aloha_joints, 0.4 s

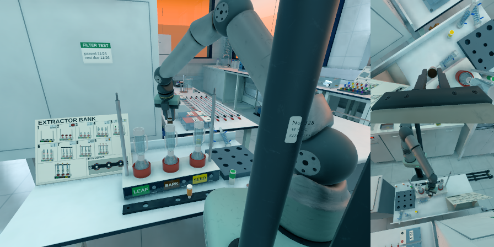R joints -34 38 7 88 -29 45 71, 566 344 269, 34 -7 -94, -23 -97 -1, 26. Torso joints 568. Base. Camera -281 272 569, 93 0 -36, 0 -100 1
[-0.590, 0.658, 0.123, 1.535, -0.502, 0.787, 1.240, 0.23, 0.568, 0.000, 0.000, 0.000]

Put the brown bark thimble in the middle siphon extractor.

[-0.628, 0.468, 0.147, 1.583, -0.447, 0.952, 1.243, 0.14, 0.567, 0.000, 0.000, 0.000]
